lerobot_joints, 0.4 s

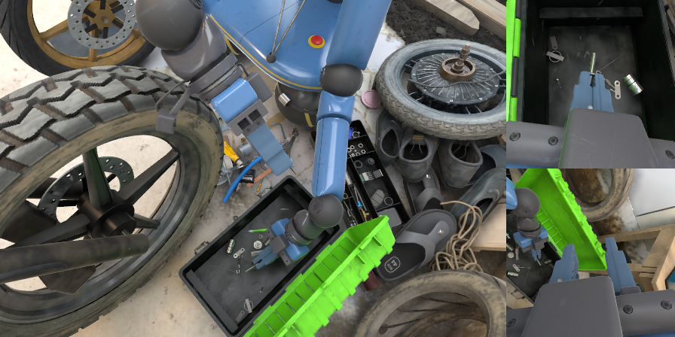R joints -43 66 51 41 -82 -115, 526 406 540, -11 79 -60, 29 60 74, 35. L joints 40 15 71 38 -57 -65, 580 484 123, 72 -8 -69, -17 -98 -7, 4. Torso joints 15. Camera 689 510 949, -29 -26 -92, -75 66 6
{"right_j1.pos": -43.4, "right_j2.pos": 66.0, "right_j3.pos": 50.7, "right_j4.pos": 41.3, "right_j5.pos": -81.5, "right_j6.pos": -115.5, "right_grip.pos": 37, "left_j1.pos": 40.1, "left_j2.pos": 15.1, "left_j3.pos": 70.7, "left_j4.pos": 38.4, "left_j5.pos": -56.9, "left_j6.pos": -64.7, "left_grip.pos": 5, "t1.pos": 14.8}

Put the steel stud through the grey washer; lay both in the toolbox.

{"right_j1.pos": -43.4, "right_j2.pos": 66.0, "right_j3.pos": 50.7, "right_j4.pos": 41.4, "right_j5.pos": -81.5, "right_j6.pos": -115.5, "right_grip.pos": 37, "left_j1.pos": 39.1, "left_j2.pos": 23.1, "left_j3.pos": 44.0, "left_j4.pos": 47.7, "left_j5.pos": -42.0, "left_j6.pos": -73.8, "left_grip.pos": 0, "t1.pos": 14.9}
